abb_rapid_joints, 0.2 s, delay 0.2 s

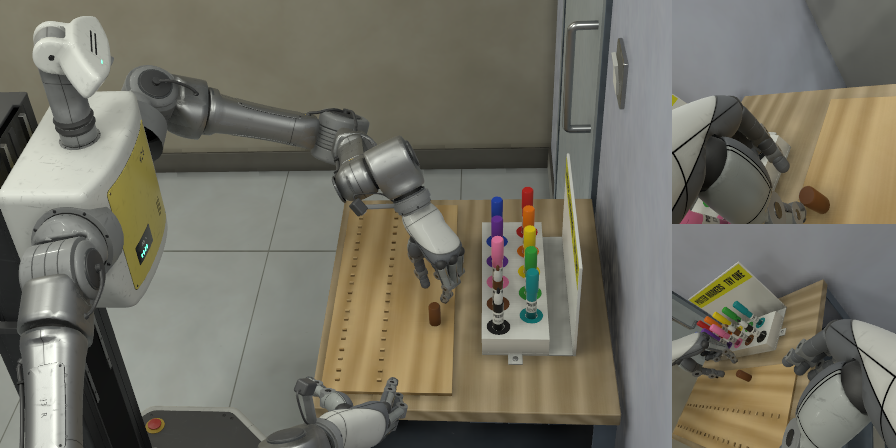R joints 11 72 -5 92 -51 68 -154, 521 -346 177, -27 91 -32, 93 16 -34, 104, tips 9 -10 133, 25 112 135, 6 113 135, -11 113 131. L joints 60 27 -49 110 49 -82 34, 629 -48 88, 0 0 -100, -70 71 0, 19, tips 15 -26 134, 16 -75 135, 7 -48 80, -10 -43 71. Torso joints 659. Base. Camera 708 -1314 1269, -14 77 -63, 99 10 -10
T_ROB_R: MoveAbsJ [11.3,71.6,-5.0,92.3,-51.0,67.5,-154.1], vmax, fine, tool0;
T_ROB_R: g_MoveTo 103.7;
T_ROB_R: Set_thumb [8.8,-10.0,133.1];
T_ROB_R: Set_index [24.9,112.3,134.9];
T_ROB_R: Set_middle [6.5,112.7,135.3];
T_ROB_R: Set_ring [-11.4,113.1,131.3];
T_ROB_L: MoveAbsJ [59.9,26.9,-48.9,109.5,49.0,-82.0,33.7], vmax, fine, tool0;
T_ROB_L: g_MoveTo 19.3;
T_ROB_L: Set_thumb [14.5,-25.9,134.0];
T_ROB_L: Set_index [16.2,-75.2,135.3];
T_ROB_L: Set_middle [7.2,-47.5,79.9];
T_ROB_L: Set_ring [-10.4,-43.3,71.0];
Set_torso [658.9];
Set_base [0.0,0.0,0.0];

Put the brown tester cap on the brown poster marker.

T_ROB_R: Set_thumb [8.8,-9.9,133.1];
T_ROB_R: Set_index [24.9,112.2,134.9];
T_ROB_R: Set_middle [6.5,112.7,135.4];
T_ROB_R: Set_ring [-11.4,113.0,131.4];
T_ROB_L: MoveAbsJ [58.5,26.5,-50.3,109.3,46.9,-81.0,33.6], vmax, fine, tool0;
T_ROB_L: g_MoveTo 19.2;
T_ROB_L: Set_thumb [14.0,-25.3,133.7];
T_ROB_L: Set_index [15.7,-76.0,135.1];
T_ROB_L: Set_middle [7.2,-47.5,80.0];
T_ROB_L: Set_ring [-10.4,-43.3,71.1];
Set_base [-0.1,0.0,0.0];
